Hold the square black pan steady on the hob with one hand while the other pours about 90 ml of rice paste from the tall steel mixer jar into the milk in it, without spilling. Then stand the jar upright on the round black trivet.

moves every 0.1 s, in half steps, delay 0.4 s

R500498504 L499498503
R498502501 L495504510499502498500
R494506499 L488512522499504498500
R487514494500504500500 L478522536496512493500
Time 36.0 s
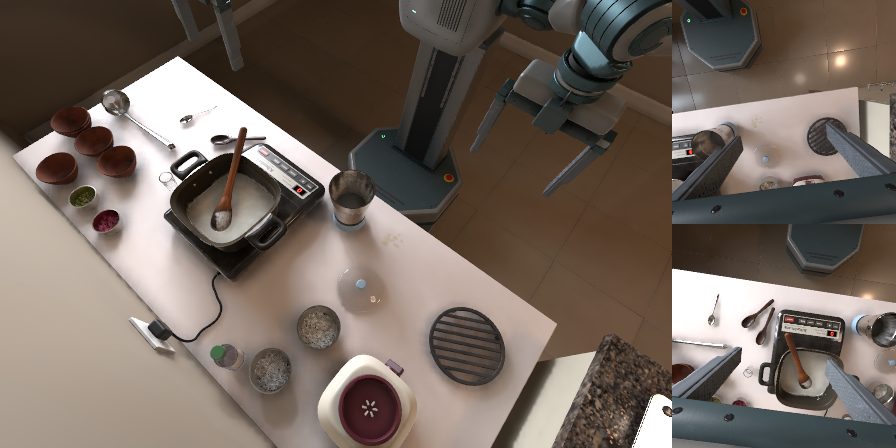C563 R438615412500600500576500435128e446561496 L577618340500600500576500435128e658566364

R482518490498508501500 L470530546491520489500
R478522488497514499500 L467532548487532484500
R478522488497518499500 L470530546485538481500
R478524488497522499500 L474526541484542479500
R480522487496524500500 L476524537484542479500e438474497
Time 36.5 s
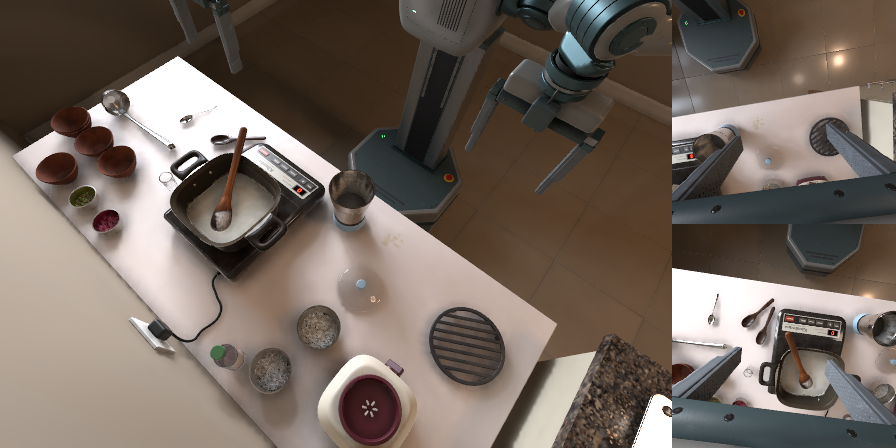C563 R437616411500600500575500434128e446561495 L575621344502600499574498432128e657566364

R480524487496526500500 L477522534484542479500
R480522487496528500500 L477522534484542479500
R478524488496528500500 L477522534484542479500
R480524487496528500500 L475524535484542479500
R481524489496528500500 L475524535484542479500
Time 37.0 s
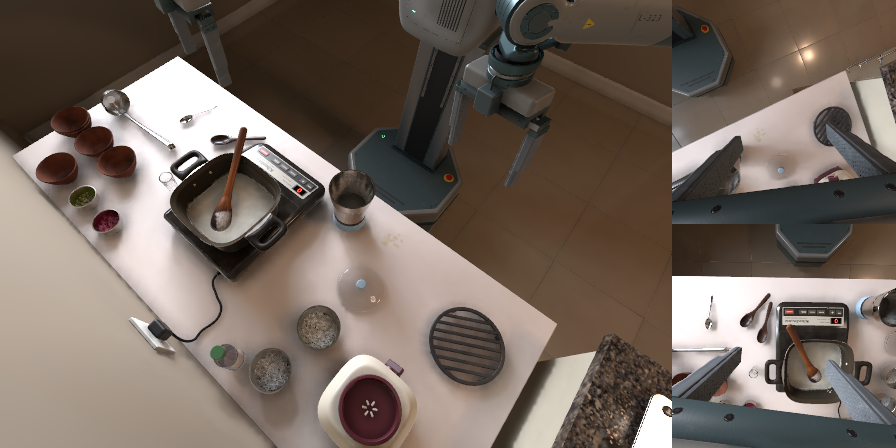C563 R432621408500600498565499424128e445565493 L569627352514598486551481416128e647562363

R480522487496528500500 L475524535484542479500
R481522489496528500500 L475522535484542479500
R480522487496528500500 L474522533485542476500e420482509
R482524488497528499500 L474522533485542476500
R482524488497528499500 L471522533483542478500
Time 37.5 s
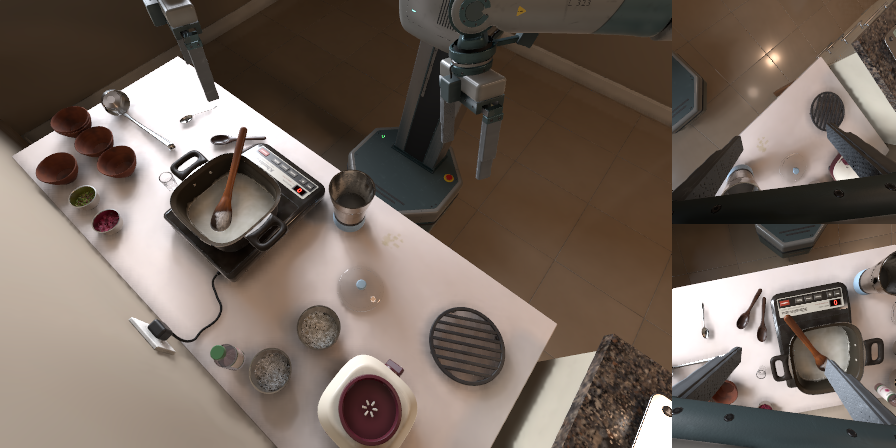C563 R428627405500600496549496413128e445567491 L564632358521593469520465409128e634558363

R482524488497528499500 L471524533484542479500
R482524488496526500500 L471524533484542479500
R482524488496526500500 L473524532484542479500
R482526488496528500500 L470524531484542479500
R482526488496528500500 L470524531484544479500
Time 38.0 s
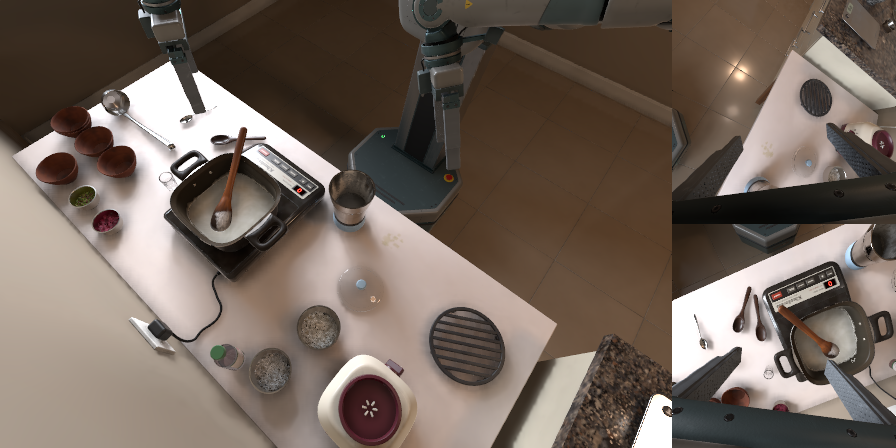C563 R424631402499600494532495405128e444570489 L559637364524585453489454412128e618554365

R482524488496528500500e504514481 L469526530486544478500
R481524489496528500500e504514481 L469528530486542478500
R482524488496528500500 L469528530484542479500
R485526488496528500500 L469530530484542479500
R485526488496528500500 L469530530484542479500e415514531
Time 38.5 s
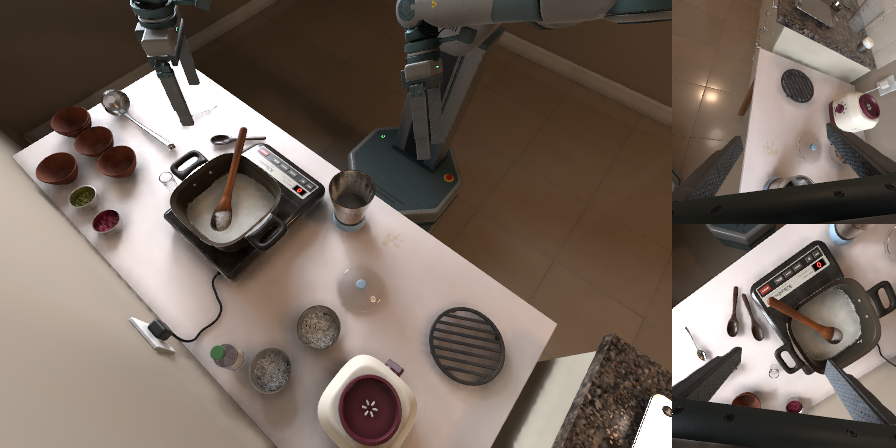C563 R419638398498600492510492401128e444574487 L552643371518574435453449428128e601553368

R483526489497528499500 L470530527484542479500
R483526489497528499500 L469532525484542479500
R485526488496528500500 L469534525484542479500
R485528488496528500500 L468536523484542479500
R486528490496528500500 L468536523483542478500
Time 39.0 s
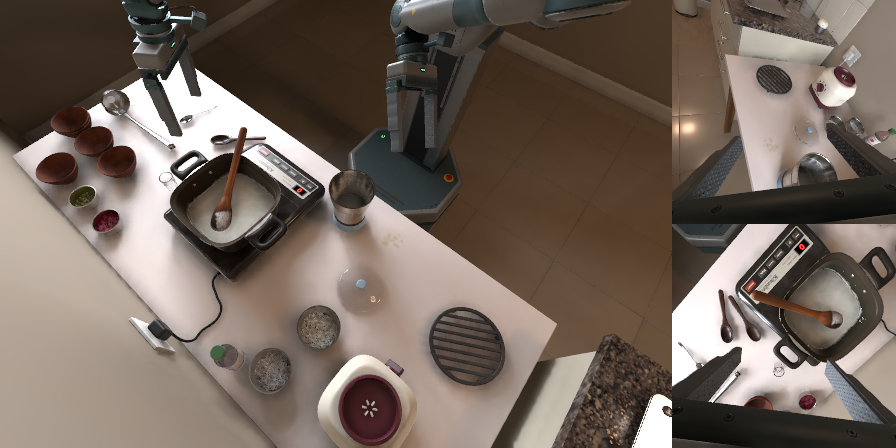C563 R415643396496599490490489401128e444576485 L545649377508564423427451452128e583556373

R486528490496528500500 L468536523483542478500
R486526490497526502500 L468538521483544478500
R489528490497526502500 L468540521486544478500
R489528490497528499500 L469542515486542478500
R492530491497528499500 L471542514484542479500
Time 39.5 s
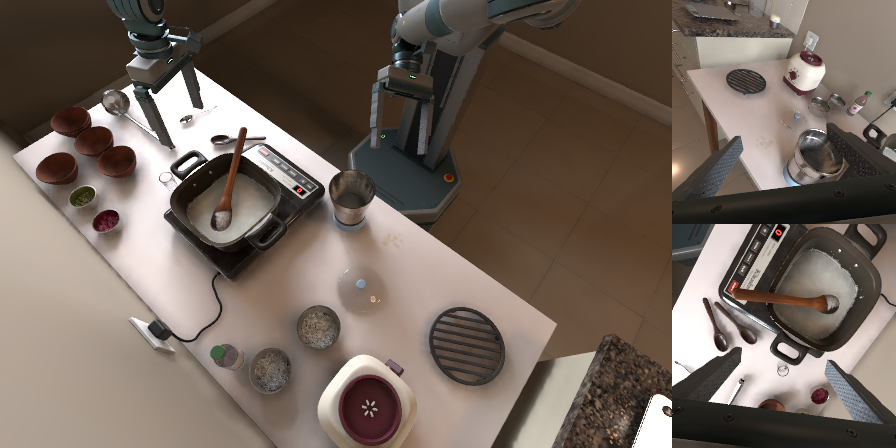C563 R412649393494599488470487405128e445580482 L538656381492554416410460482128e567561380

R490528492497528499500 L472544511484542479500
R491530494496528500500 L472546509484542479500
R491530494496526500500 L473548506484542479500
R494530494496524500500 L473548503484542479500
R497532495498520501500 L473554499486542478500e496562476
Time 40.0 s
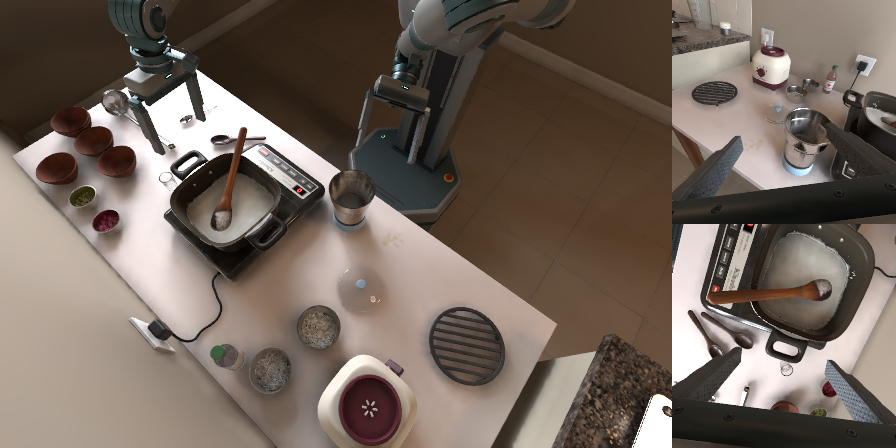C563 R409656391492599488452485413128e445583480 L531665385474547415404475515128e554568387

R497532495498516501500 L474560493487540480500e529590431
R500530496498512501500 L480562487490530485500e549604411
R501524494 L486556483492520491500e548596424
R502516499 L491538487e533564452
L496520493e520534473
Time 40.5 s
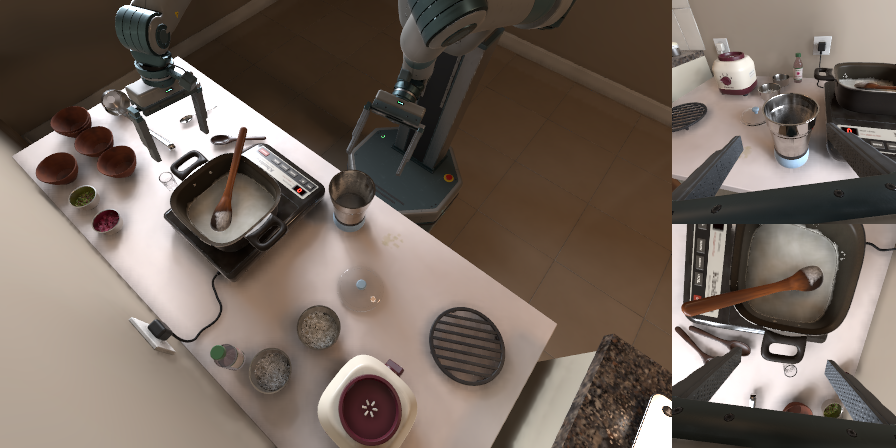C563 R407662390489599487438483423128e445587478 L525676386456543421411493545128e546577391

L500506500500502500500
hold
hold
hold
hold
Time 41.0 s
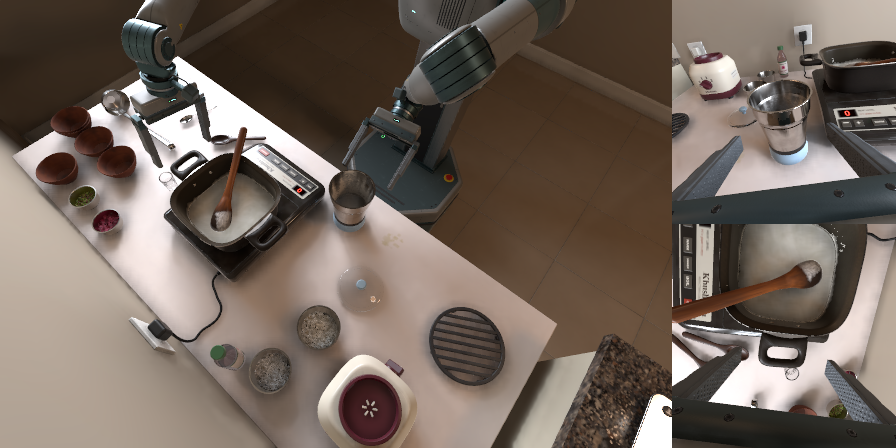C563 R406667389489598487435483426128e445589477 L522685383450542424417500555128e553594378

hold
R506496501
R507494503 L503496501
hold
hold
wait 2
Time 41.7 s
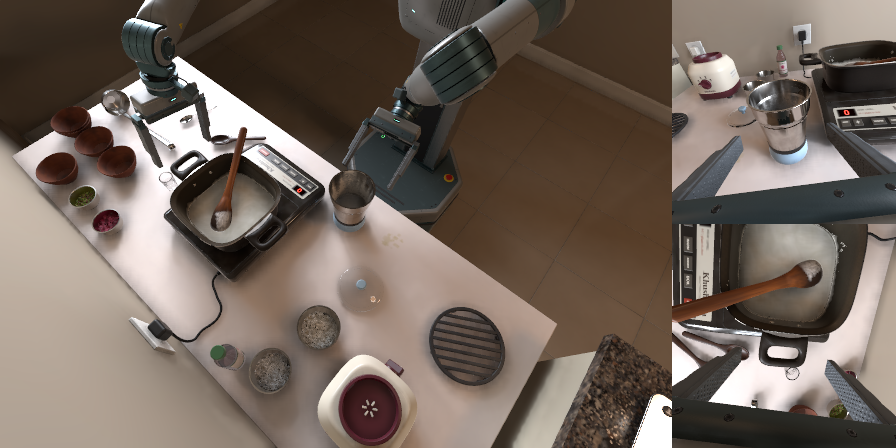C563 R406667389489598487435483426128e445589477 L522685383450542425417500556128e553594377

R502508499 L492504488e512502490
R501522497500500500493 L483512473e523506480
R498546494 L465524446e541508464
R496564493500500500492 L452532426500500500494e558520450
R495572492 L446536413e573534441
R495570492 L447536418e578550440
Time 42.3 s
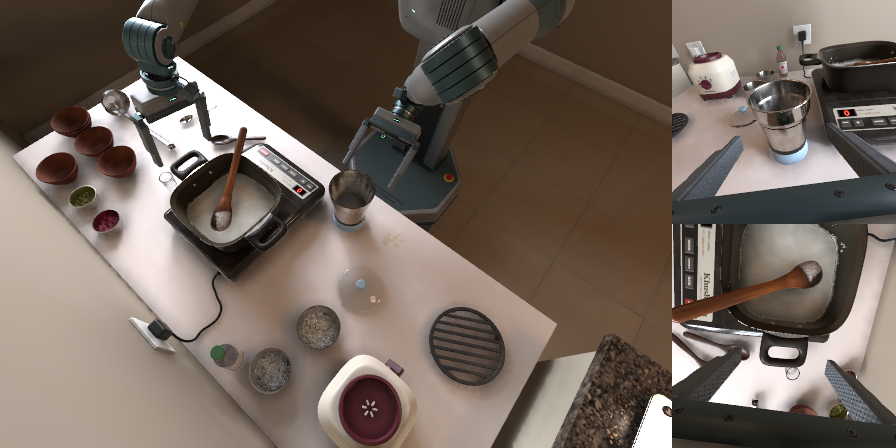C563 R406667389489598487435483426128e445589478 L522685383450542425417500556128e554594377

R496556493 L458528432e573554448
R498542497 L469520449e563546457
R500522500 L482510471e540532474
L492504488
hold
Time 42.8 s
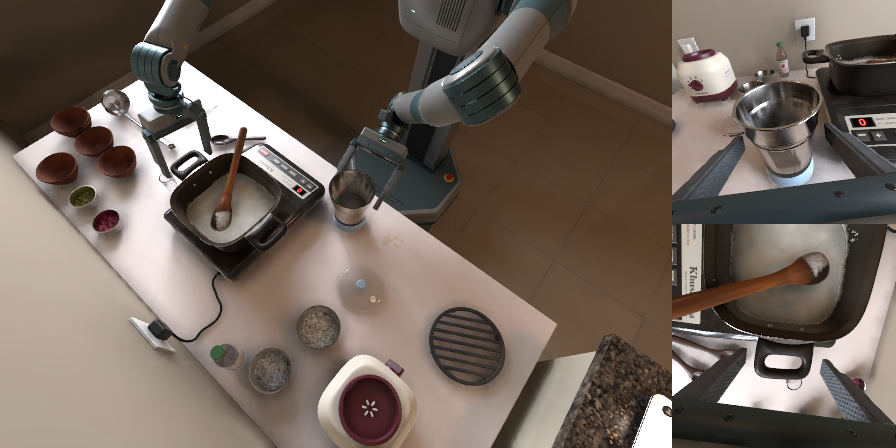C563 R405679387489599487435483426113e446597474 L512691369450542424416501555122e565599368

hold
hold
R503498501500500500460 L503498501500500500460
R503498501500500500460 L503500501500500500460
R504498502500500500460 L501498502500500500460
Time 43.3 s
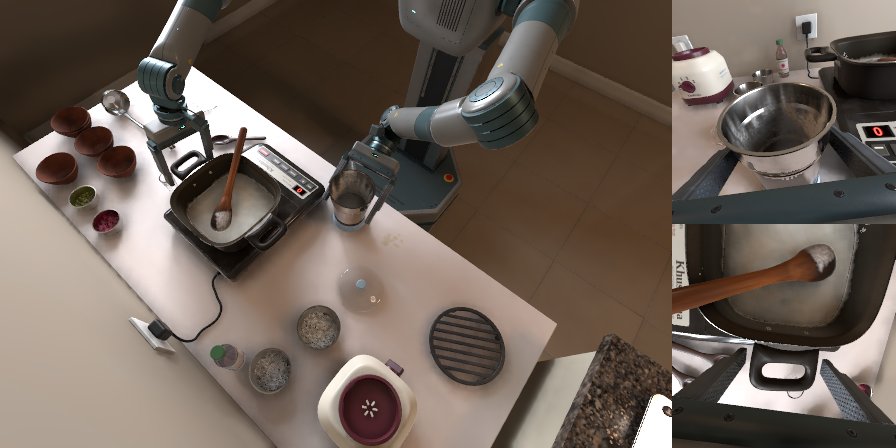C563 R404685387489599487435483426113e446601473 L508694362450542424417500555122e573605363

R502498503500500500490 L501500502500500500490
R502498503500500500490 L501498502500500500490
R502498503500500500490 L501498502500500500490
L501496502
L501484502e513504494
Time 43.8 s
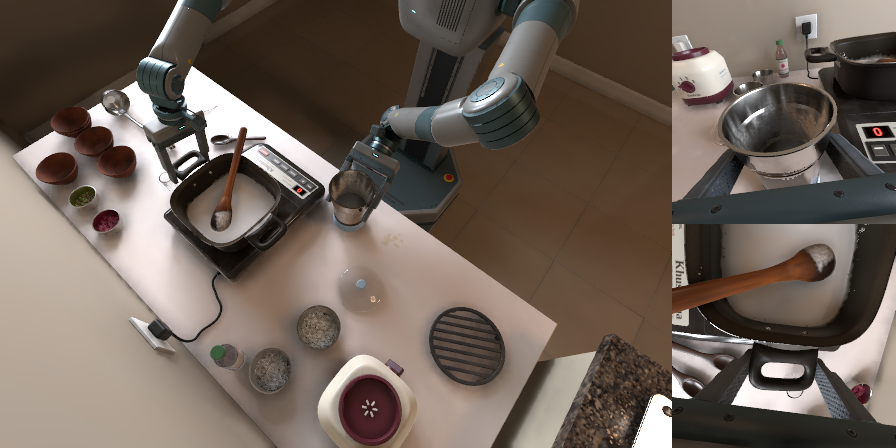C563 R404685387489598487435483426089e446601472 L508694362450543425417500555100e573605362

L501468502e531506485
L501438502e554496472
L503414501e566492469
L501396502e567484471
L501396502
L501412502
L501434502
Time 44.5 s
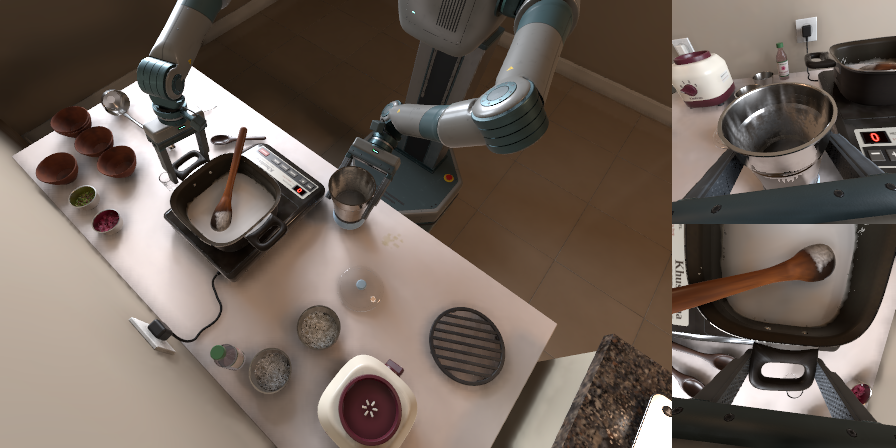C563 R404685387489598487435483426089e446601473 L508689362450543425417500555101e577605360

L501462502
hold
hold
hold
L490488499498502501500
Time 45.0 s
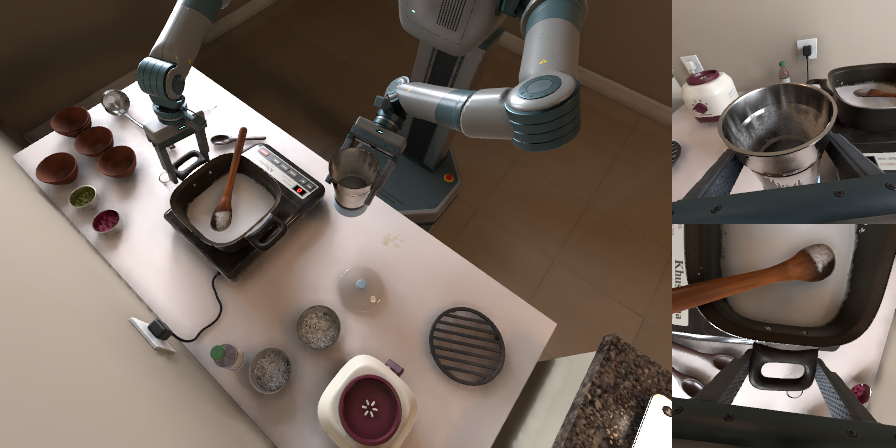C563 R404685386489598486435482426089e446601473 L508672362450543425417500555101e586599357

L476480496500504500500
L456468488499506498500
L439458480496506493500
L421446470490508488500
L410438463485508481500
L403434458480510473500e447432539
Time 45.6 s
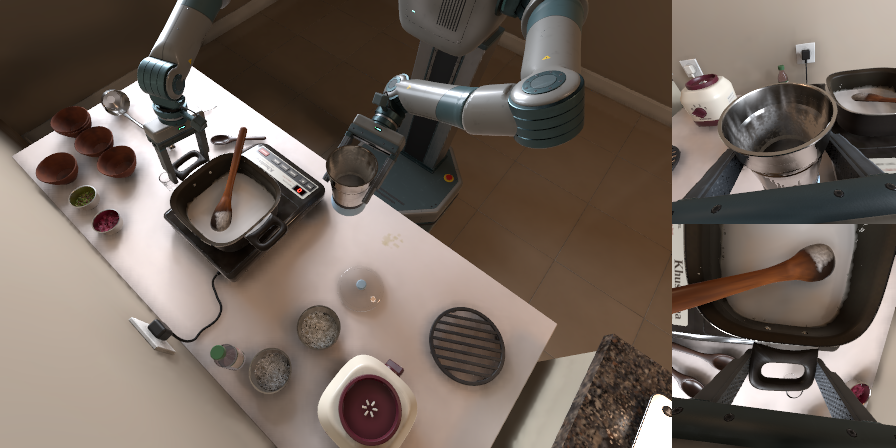C563 R404685386488598486435482426089e446601473 L506669361449543425417500556101e587597357

L402434456477510468500e439432546
L408438457473510465500e436442549
L416446459473510465500e434458550
L428458463472508464500
L435468466470508465500e441492541
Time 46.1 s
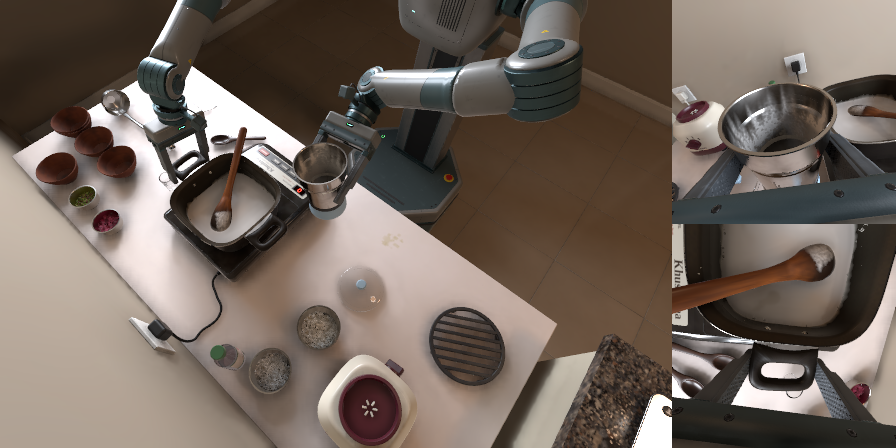C563 R404685386488598486435482426089e446601473 L488659354450542424422516560101e581587361

L443474470470508465500e445512533
L450484475470506465500e446524530
L460492478470504465500e448534526
L466500481470504465500e450544523
L475508487470504465500e456554517
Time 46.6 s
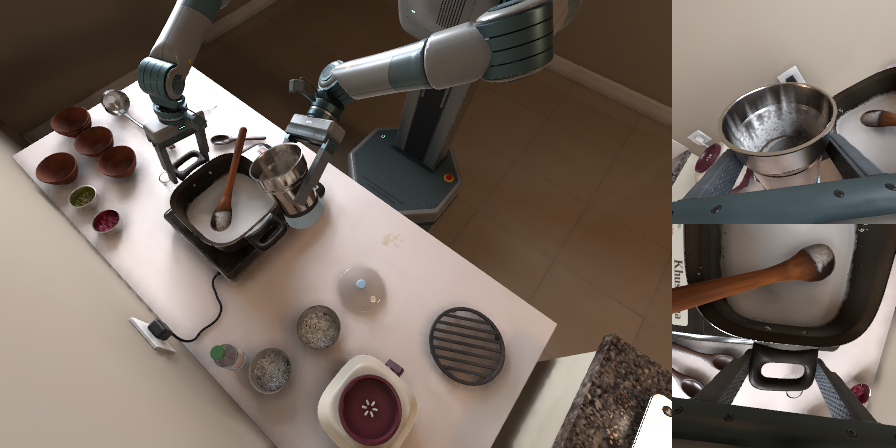C563 R404685386489598486435482426089e446601473 L471650346456538419433546558101e568577371

L483514492471504466500e462554515
L492518495472502468500e463550517
L497518499472502471500e466548517
L499522503472500468500e468554516
L500524504470500469500e471562514
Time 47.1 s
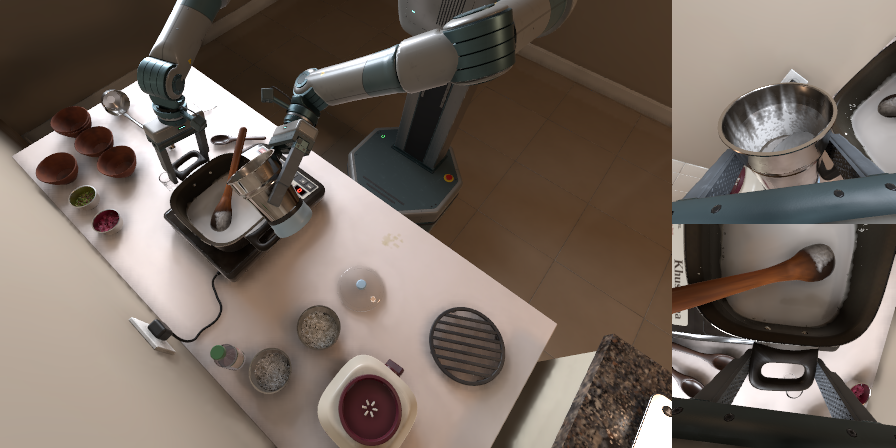C563 R404685386489598486435482426089e446601473 L463650341462531413450572547101e558583376

L499522506472500468500e471566514
L497516507473500470500
L495506508473500470500
L495500510473500470500e470530527
L493490512472500468500e474536522
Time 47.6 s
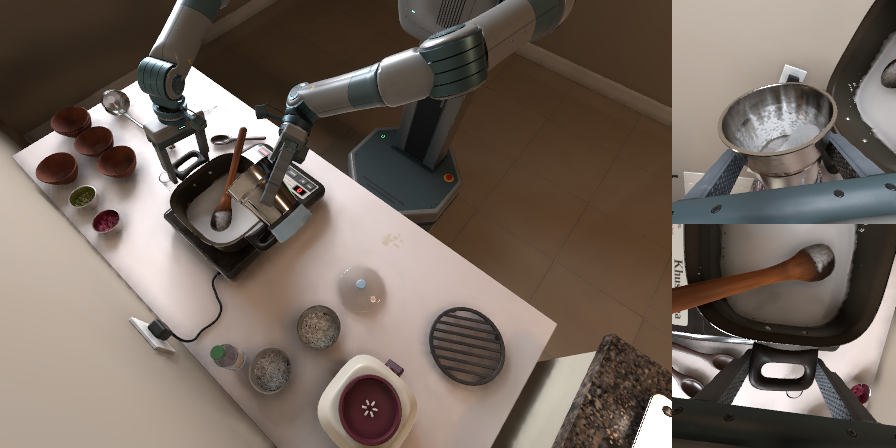C563 R404685386489598486435482426089e446601473 L461656341468521408469590531101e551593379

L493484512472500468500
L492478513472500468500
L490472514470500469500
L488472515472500468500
L488472515473500470500
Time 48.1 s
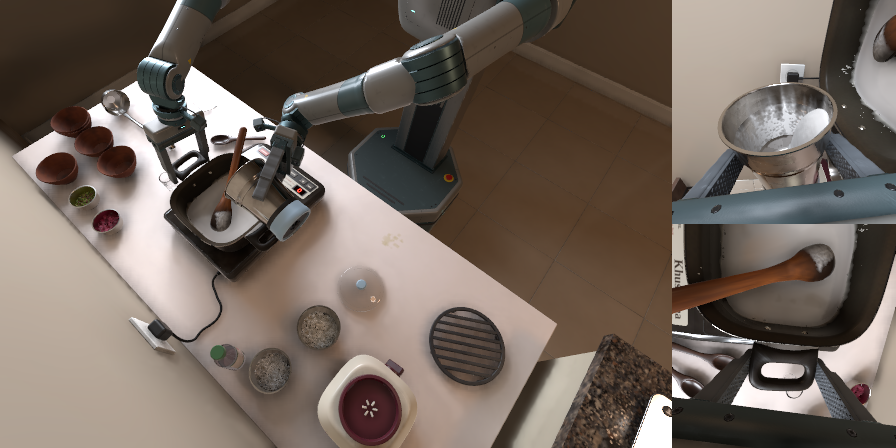C563 R404685386489598486435482426089e446601473 L460657342471510405490599513101e546601384

L492478510481500479500
hold
L501492502
hold
R505496504
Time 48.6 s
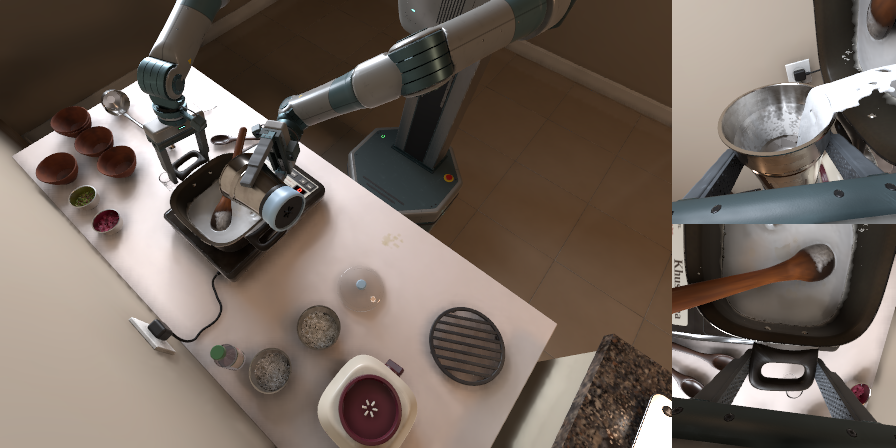C563 R404685386489598486435482426089e446601473 L457653345472497404512599493101e541601389

hold
hold
hold
hold
hold
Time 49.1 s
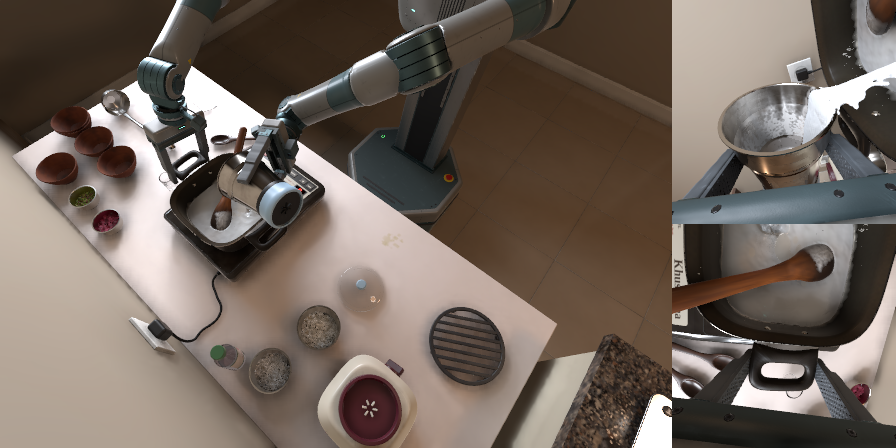C563 R404685386489598486435482426089e446601473 L456652345472495404514599491101e540601391

hold
hold
hold
hold
hold
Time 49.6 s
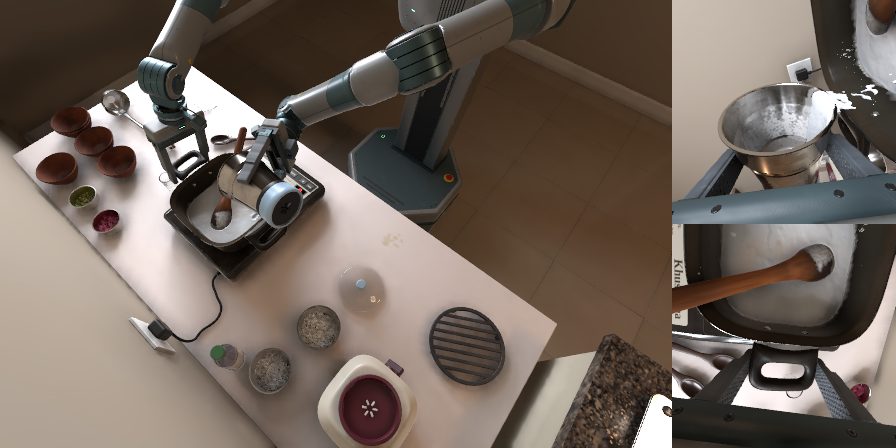C563 R404685386489598486435482426089e446601473 L456652345472495404514599491101e540601391

hold
hold
hold
hold
L506496501500500500500
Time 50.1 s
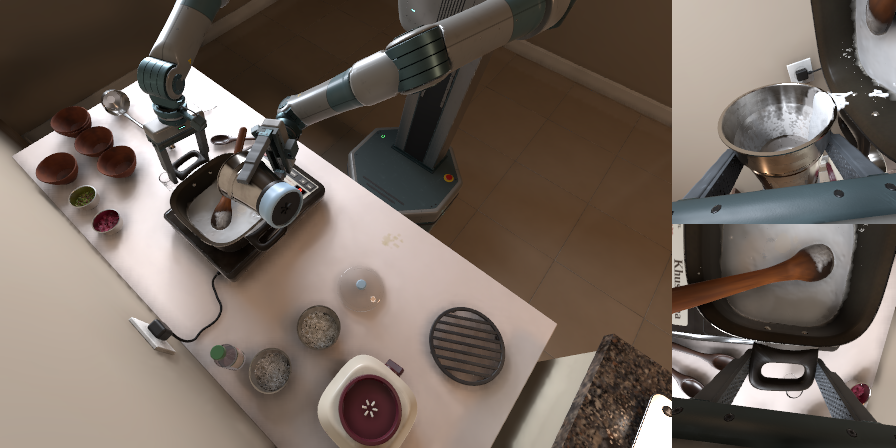C563 R404685386489598486435482426089e446600473 L456652345472495404514599491101e540601391

L509504496509500511500
L515514490519500521500
L519522485527500530500
L521522484529500534500
L520518487530500535500
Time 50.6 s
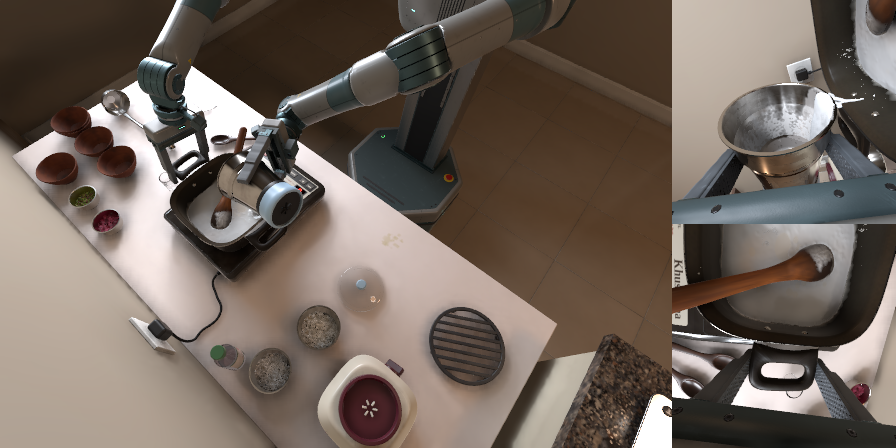C563 R404685386489598486435482426089e446600473 L457652345472496404514599491101e540601391

L518512488530500535500
L515504490530500535500
L515492493530500535500
L511480495530500535500
L509470496530500535500
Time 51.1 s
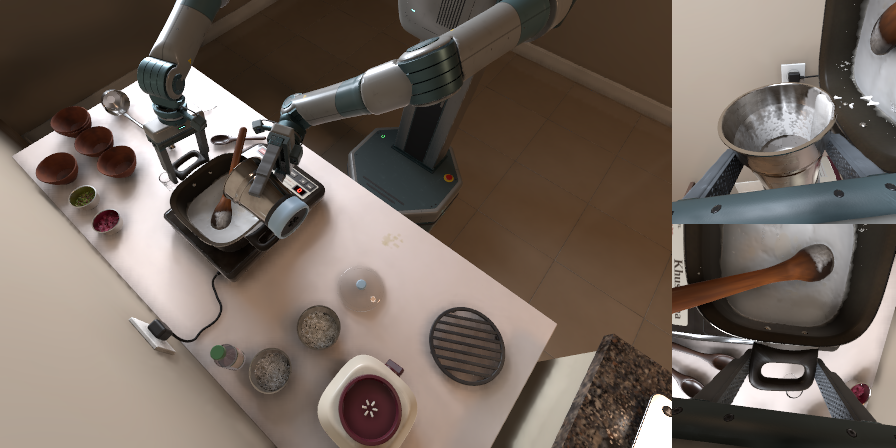C563 R404685386489598486435482426089e446600473 L460657342471509405491599512101e545602384

L508466497528500536500
L506466498527500535500
L504474500518500524500
L504482500510500512500
hold
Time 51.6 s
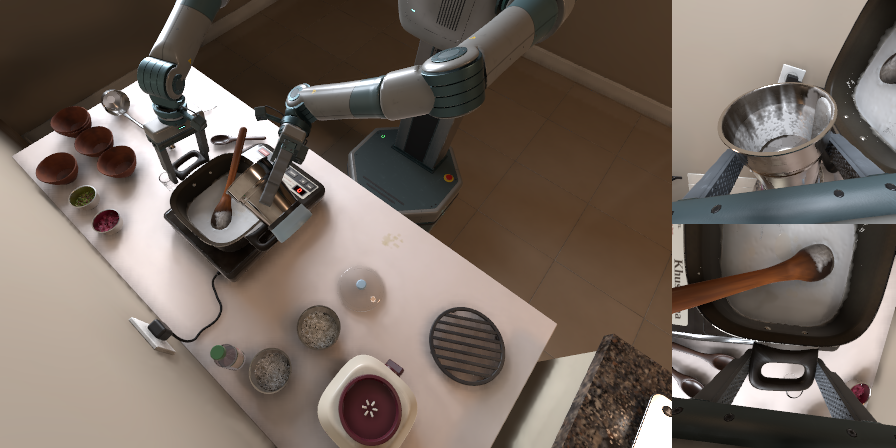C563 R404685387489598486435482426089e446601473 L462655341467523408467588534101e554601376

hold
hold
hold
hold
hold
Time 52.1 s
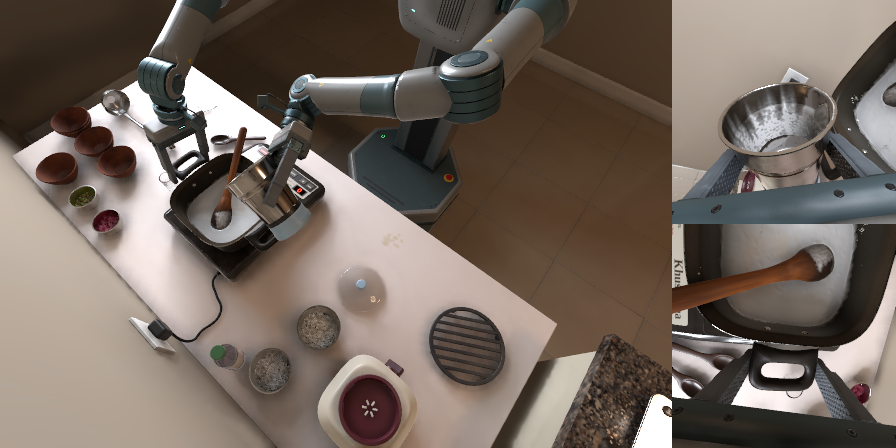C563 R404685387489598486435482426089e446601473 L462652341464528411455578543101e559599371

hold
hold
hold
L503494501502500503500
L504492500505500508500
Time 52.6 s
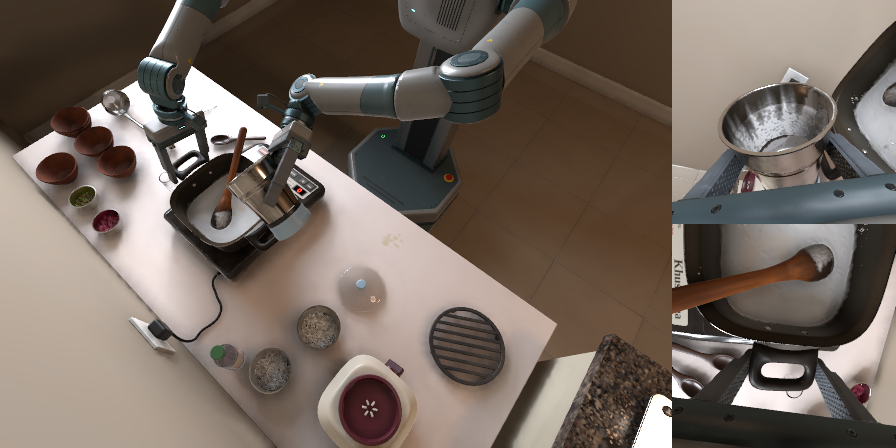C563 R404685387489598486435482426089e446601473 L462652341464528411455578543101e559599371

L511488498513500516500
L517486496517500520500
L525486491525498527500
L532486487528498532500
L541490483530498535500
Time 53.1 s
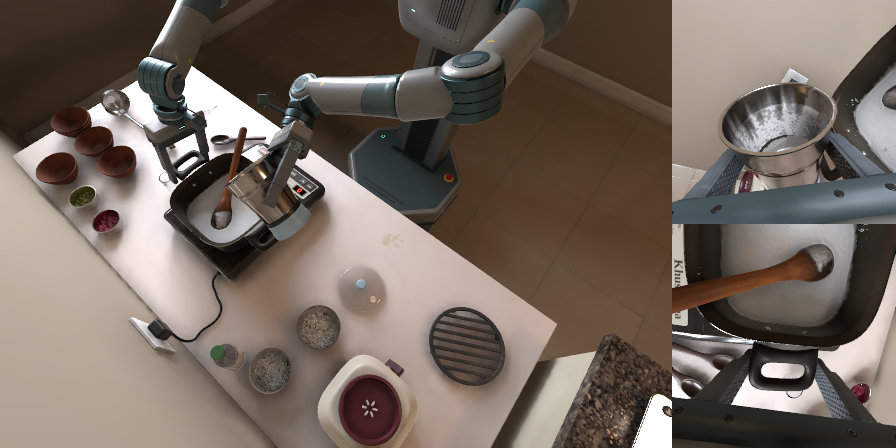C563 R404685387489598486435482426089e446601473 L462651341463529412454577544101e560599371

R504496502502500499533 L548494478529498538500
L556500476529496538500e589520454
R505494504 L563504471531496537500
R506482506 L572508468531496537500
R507464507 L581514464531496537500
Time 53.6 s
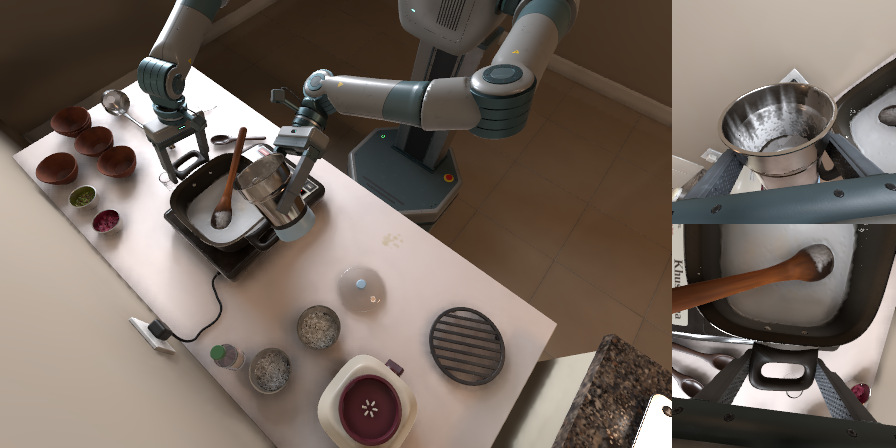C563 R404685387489598486435482426089e446601473 L467650338457537418439555557101e571600364

R509434511 L594524458528494536500
R514412515 L606528450527494535500
R514388517e503434515 L616532444521494529500
R516376521 L622530438517494522500
R516376521 L623530437509494513500
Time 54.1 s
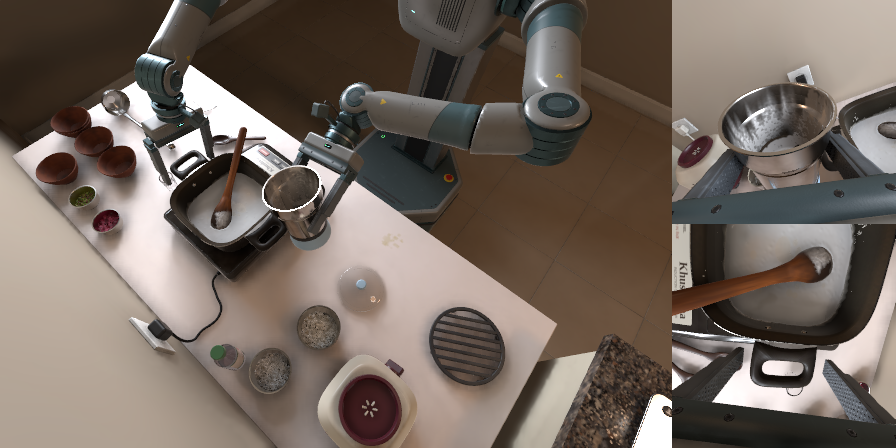C563 R405682387489599487435483426122e446600473 L481652331448542426427522564101e592605354

R515388519 L624526434503494505500
R513412516 L625522431500494500500e616506506
R508438512 L626516430499494498500e619498511
R505464508 L627510427500494500500e611496516
L627506427500494500500e614496521
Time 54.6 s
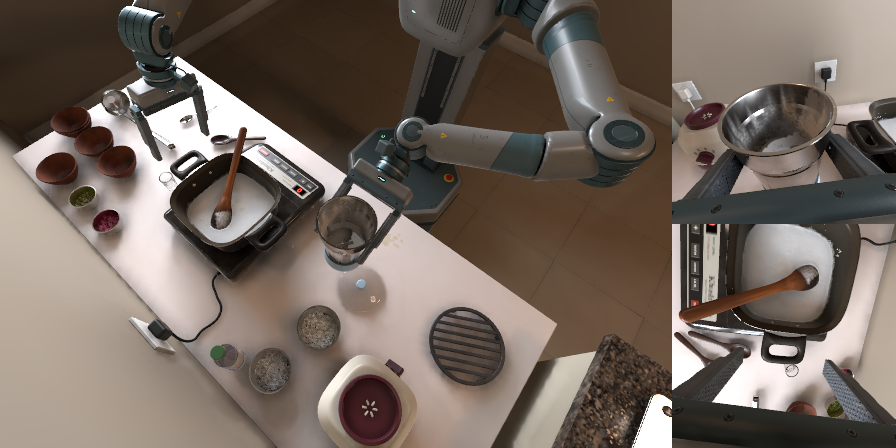C563 R408660390489598487435483426122e445585479 L505659319443542429422500562101e622614349

L626504426500494500500e605496525
L626504426500494500500e599494528
R500498504 L624504427499492498500
L624506427
L624510427500494500500
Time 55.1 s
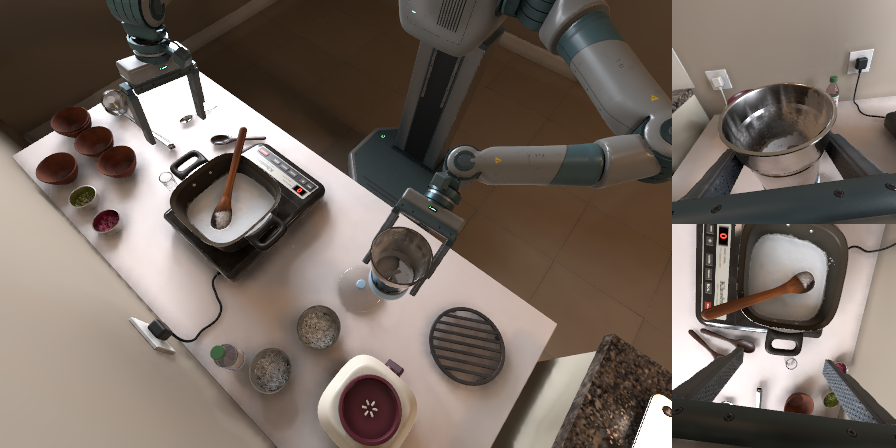C563 R409649391489599487435483426122e446579481 L530663303446542427420500559101e647614352

L624516427500494500500
L621526429500492500500
L612538434
L592552447497494499500
L570560462
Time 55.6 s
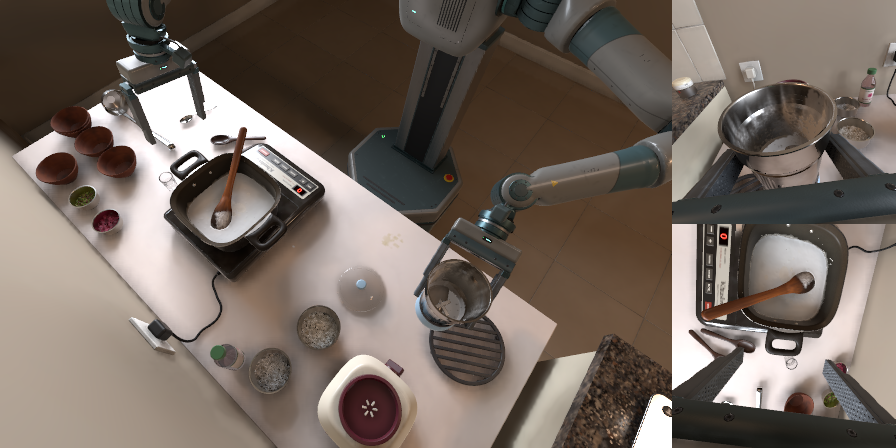C563 R409649391489599487435483426122e446579481 L556665287449543425417500556101e668614358

L542558480
L522544490500498500500
L507526500
hold
hold
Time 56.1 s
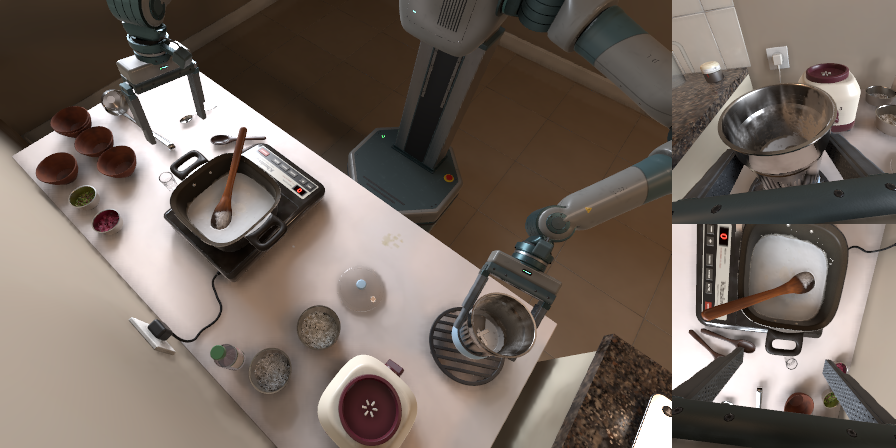C563 R409649391489599487435483426122e446579481 L576676275452542423415500553101e679616364

hold
hold
hold
hold
R497498507 L499492506
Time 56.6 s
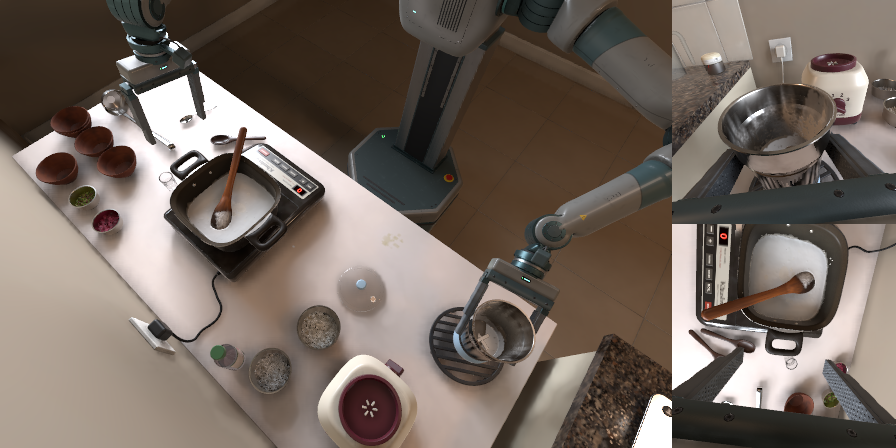C563 R409649391489599487435483426122e446579481 L577681274453542423415500552101e679619364

hold
hold
hold
L499494503
hold
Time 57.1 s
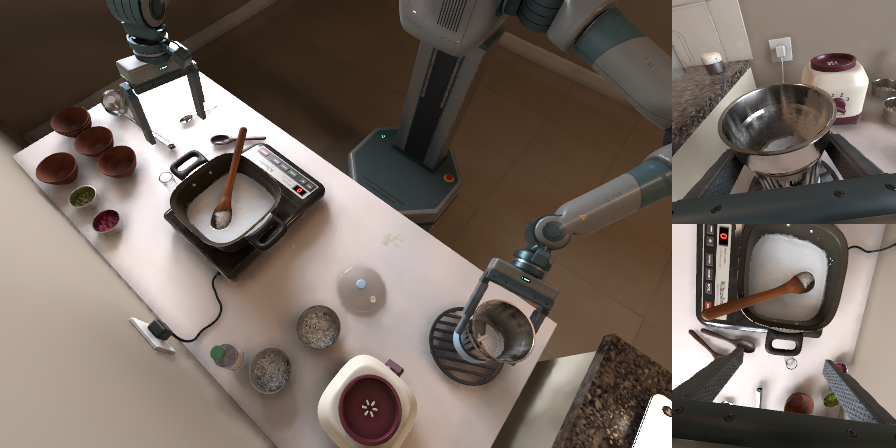C563 R409649391489599487435483426122e446579481 L577681274453542423415500552101e678619364

hold
hold
hold
hold
hold
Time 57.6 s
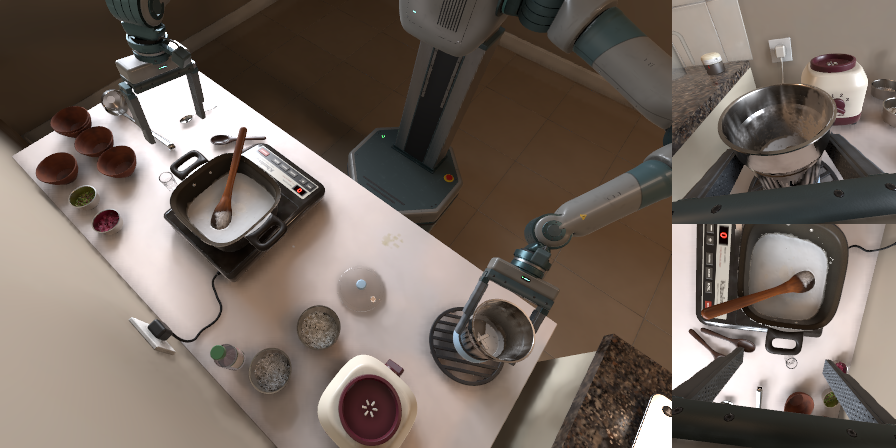C563 R408649391489599487435483426122e446579481 L577680274453542423415500552101e678619364

hold
hold
hold
hold
hold
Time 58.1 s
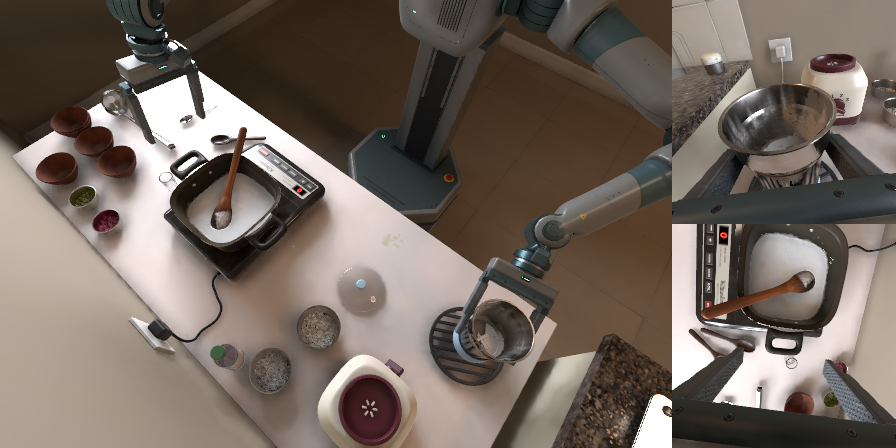C563 R408649391489599487435483426122e446579481 L577680274453542423415500552101e678619364

hold
hold
hold
hold
hold
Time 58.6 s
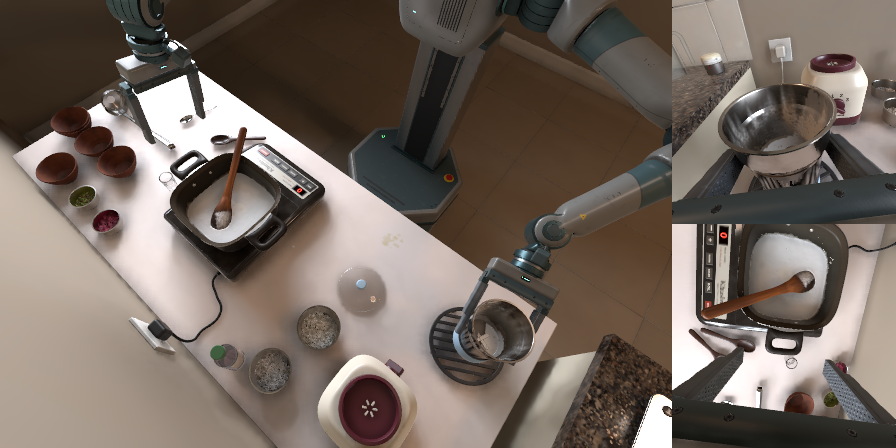C563 R408649391489599487435483426122e446579481 L577680274453542423415500552101e678619364

hold
hold
hold
hold
hold
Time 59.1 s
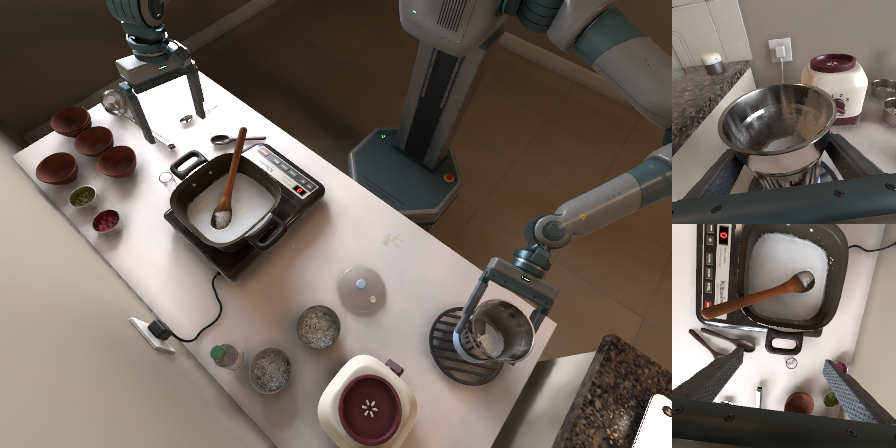C563 R408649391489599487435483426122e446579481 L577680274453542423415500552101e678619364

hold
hold
hold
hold
hold
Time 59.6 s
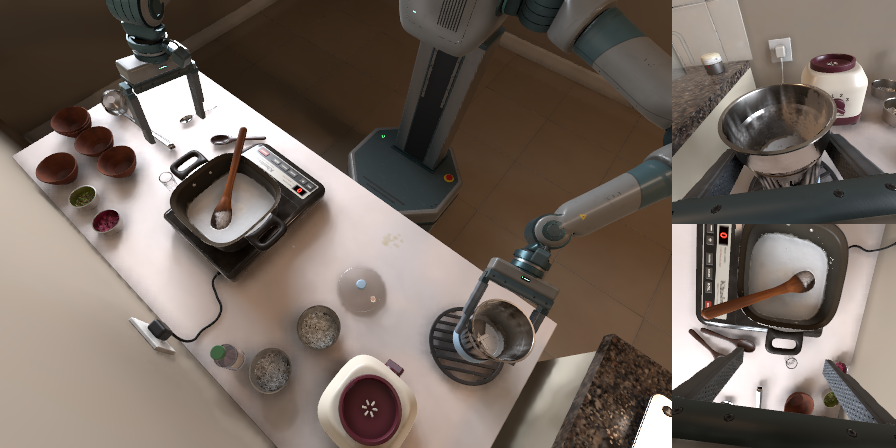C563 R408649391489599487435483426122e446579481 L577680274453542423415500552101e678619364

hold
hold
hold
hold
hold
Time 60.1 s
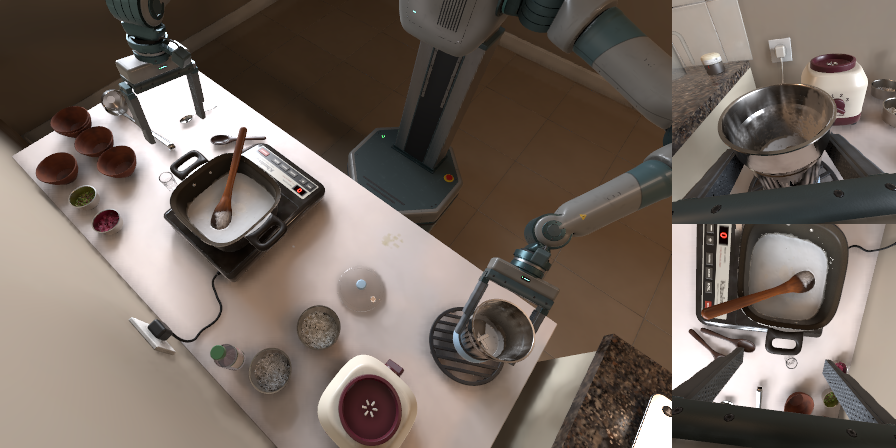C563 R408649391489599487435483426122e446579481 L577680274453542423415500552101e678619364

hold
hold
hold
hold
hold
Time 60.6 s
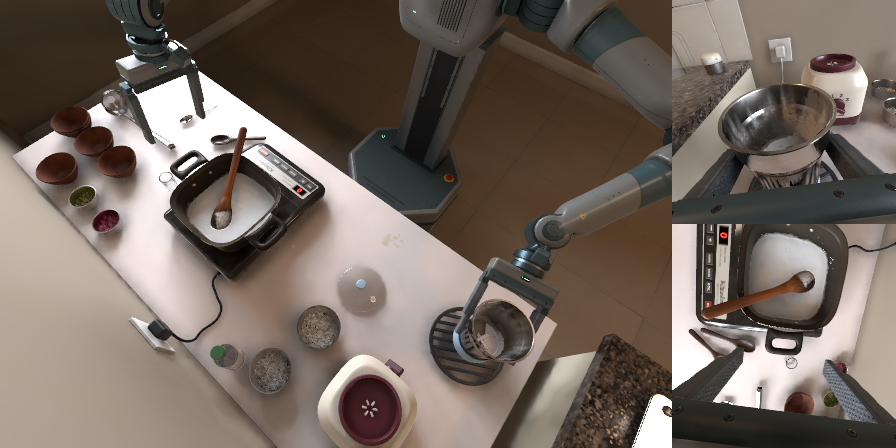C563 R408649391489599487435483426122e446579481 L577680274453542423415500552101e678619364

hold
hold
hold
hold
hold
